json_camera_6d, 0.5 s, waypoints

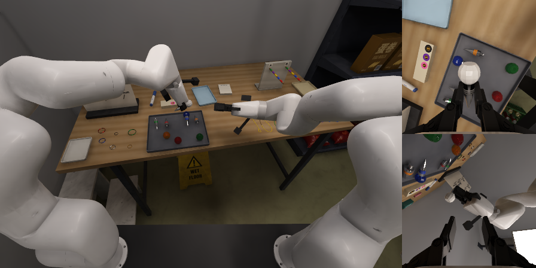R 80 -112 717, -99 -10 14, -15 18 -97, 47. L -89 -134 779, 15 44 88, 53 72 -45, 19. Camera 644, 0 -66 -75
{"right": {"position": [0.080, -0.112, 0.717], "rotation": [-0.076, 0.978, 0.197, -0.154, 0.183, -0.971], "gripper": 0.047}, "left": {"position": [-0.089, -0.134, 0.779], "rotation": [0.837, -0.534, 0.122, 0.526, 0.722, -0.450], "gripper": 0.019}}

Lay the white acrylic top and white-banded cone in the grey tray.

{"right": {"position": [0.080, -0.112, 0.717], "rotation": [0.117, 0.210, 0.971, -0.130, 0.972, -0.195], "gripper": 0.047}, "left": {"position": [-0.113, -0.122, 0.823], "rotation": [0.309, -0.846, 0.434, 0.950, 0.252, -0.184], "gripper": 0.000}}
